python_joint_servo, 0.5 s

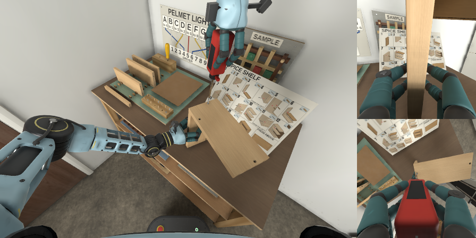R joints 133 21 -115 74 -51 95 31, 503 -111 457, 0 0 -100, -97 -25 0, 30, tips 19 -22 130, 19 24 130, -19 26 130, -19 -25 130. L joints 69 24 -122 86 -93 -40 -102, 491 -89 151, 44 -90 -1, -90 -44 3, 10, tips 19 14 130, 19 -12 130, -19 -13 130, -19 13 130. Torso joints 771. Base. Head 0 52. Camera 129 -1 665, 61 0 -79, 0 -100 0
right.servo_j([2.323, 0.365, -2.009, 1.286, -0.883, 1.661, 0.545])
right.gripper.move(0.030)
right.move_thumb(0.019, -0.022, 0.130)
right.move_index(0.019, 0.024, 0.130)
right.move_middle(-0.019, 0.026, 0.130)
right.move_ring(-0.019, -0.025, 0.130)
left.servo_j([1.209, 0.415, -2.121, 1.502, -1.622, -0.703, -1.785])
left.gripper.move(0.010)
left.move_thumb(0.019, 0.014, 0.130)
left.move_index(0.019, -0.012, 0.130)
left.move_middle(-0.019, -0.013, 0.130)
left.move_ring(-0.019, 0.013, 0.130)
torso.move(0.771)
base.move(0.000, 0.000, 0.000)
head.move(0.000, 0.906)

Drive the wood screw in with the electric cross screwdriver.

right.servo_j([2.317, 0.371, -2.011, 1.301, -0.887, 1.649, 0.551])
right.gripper.move(0.015)
right.move_thumb(0.018, 0.013, 0.112)
right.move_index(0.023, -0.028, 0.090)
right.move_middle(-0.016, -0.028, 0.082)
right.move_ring(-0.018, 0.028, 0.081)
left.servo_j([1.207, 0.416, -2.123, 1.503, -1.621, -0.702, -1.774])
left.gripper.move(0.000)
left.move_thumb(0.020, -0.020, 0.108)
left.move_index(0.018, 0.036, 0.077)
left.move_middle(-0.020, 0.035, 0.077)
left.move_ring(-0.020, -0.034, 0.084)
head.move(-0.002, 0.907)
